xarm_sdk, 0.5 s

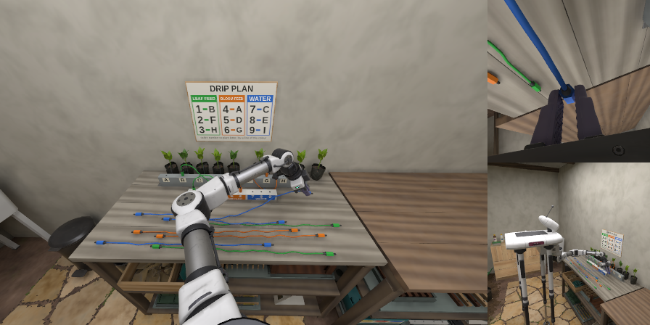R 779 -278 926, 3 -60 -80, 98 -13 13, 15. Base. Head 0 34. Camera 258 0 1435, 83 0 -57, 0 -100 0
arm.set_servo_cartesian([779.2, -277.8, 925.6, 170.4, 35.8, 76.9])
arm.set_gripper_position(114)
base.move(0.0, 0.0, 0.0)
head.move(0.1, 34.4)

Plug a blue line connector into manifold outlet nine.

arm.set_servo_cartesian([791.7, -215.5, 978.6, 160.0, 5.8, 49.7])
arm.set_gripper_position(0)
base.move(0.0, -0.2, 0.0)
head.move(0.2, 34.5)
